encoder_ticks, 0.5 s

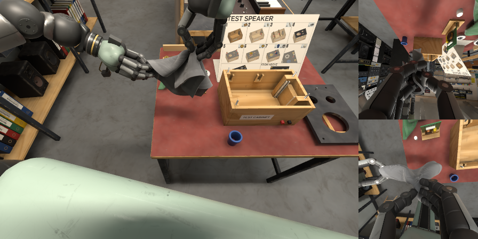R joints 146 5 -121 93 -45 55 -91, 483 60 1166, -3 18 -98, 17 -97 -18, 3, tips 0 -12 143, 23 12 147, 0 9 148, -23 12 146. L joints 108 81 -105 118 -39 38 -23, 488 205 1061, 15 -84 -52, 98 18 -1, 0, tips 0 4 144, 23 8 142, 0 -12 149, -23 7 142. Torso joints 692. Base. Camera 122 19 1404, 52 12 -85, 23 -97 0
3708,2110,670,3101,1534,2679,1017,3,0,-12,143,23,12,147,0,9,148,-23,12,146,3275,2968,849,3386,1610,2485,1791,0,0,4,144,23,8,142,0,-12,149,-23,7,142,692,0,0,2048

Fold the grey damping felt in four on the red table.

3658,2204,697,3156,1577,2621,1033,0,0,-9,142,23,11,146,0,3,145,-23,12,146,3471,2873,861,3382,1349,2488,1839,0,0,-14,134,23,9,141,0,7,141,-23,8,141,691,0,0,2048
